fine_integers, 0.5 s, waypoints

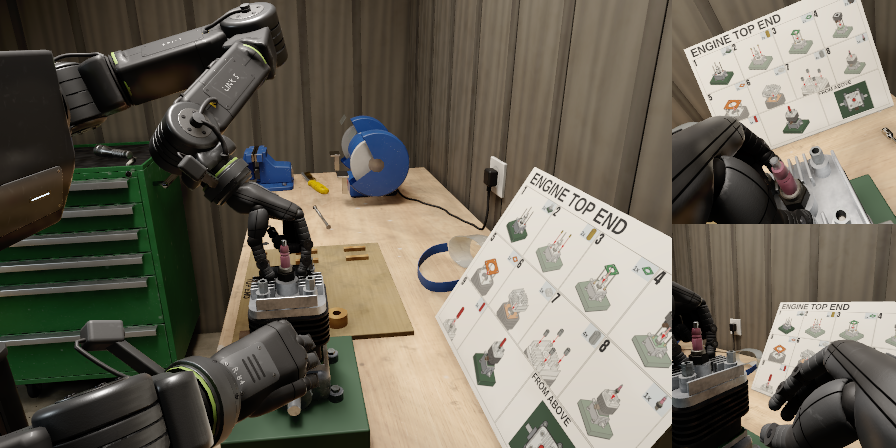R 481 -98 175, -18 76 -63, 79 49 36, 11, tips 13 27 105, 18 51 105, 3 51 105, -10 52 102, -23 53 92. L 457 46 199, 17 -31 -94, -91 -42 -3, 16, tips 13 -19 105, 12 -59 106, 6 -36 62, -8 -34 56, -18 -33 50. Base. Camera 625 -479 462, -18 92 -35, 98 18 -4
48124,-9750,17527,-10074,-22186,-9233,1081,1266,2743,10454,1760,5087,10537,343,5080,10515,-1045,5150,10238,-2323,5314,9161,45720,4595,19856,24731,-15828,4683,1565,1283,-1944,10461,1245,-5919,10569,565,-3619,6240,-813,-3380,5558,-1769,-3269,5012,0,0,0

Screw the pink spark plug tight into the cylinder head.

48143,-9832,17503,-10163,-22120,-9204,1085,1270,2738,10458,1758,5146,10579,344,5085,10520,-1047,5144,10240,-2312,5362,9165,45826,4399,19835,24546,-16168,4517,0,1290,-2593,10463,1374,-4977,10582,563,-3622,6252,-816,-3326,5492,-1737,-3250,5051,-2,7,5
